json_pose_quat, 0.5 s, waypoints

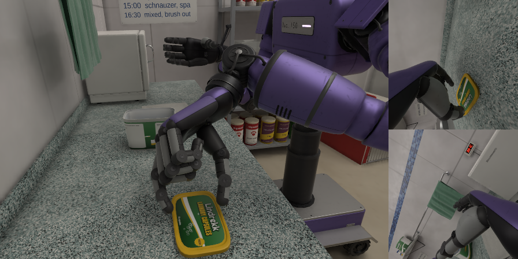R 625 -8 302, 29 94 16, 95 -30 5, 168, tips 26 -18 216, 37 182 218, 7 183 219, -22 184 213, -49 181 180. L 736 692 55, 0 68 -73, -100 0 1, 59, tips 26 -23 218, 26 -140 219, 11 -76 130, -17 -70 115, -37 -68 104. Camera 802 1118 408, -15 -90 -41, -99 17 -2
{"right": {"position": [0.625, -0.008, 0.302], "rotation": [0.437, -0.512, -0.397, -0.624], "gripper": 0.168, "thumb": [0.026, -0.018, 0.216], "index": [0.037, 0.182, 0.218], "middle": [0.007, 0.183, 0.219], "ring": [-0.022, 0.184, 0.213], "little": [-0.049, 0.181, 0.180]}, "left": {"position": [0.736, 0.692, 0.055], "rotation": [0.258, -0.656, 0.659, 0.263], "gripper": 0.059, "thumb": [0.026, -0.023, 0.218], "index": [0.026, -0.140, 0.219], "middle": [0.011, -0.076, 0.130], "ring": [-0.017, -0.070, 0.115], "little": [-0.037, -0.068, 0.104]}}

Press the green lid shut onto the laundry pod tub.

{"right": {"rotation": [0.437, -0.512, -0.398, -0.624]}, "left": {"position": [0.736, 0.691, 0.053], "rotation": [0.259, -0.656, 0.660, 0.258], "middle": [0.011, -0.076, 0.131], "ring": [-0.018, -0.070, 0.115]}}
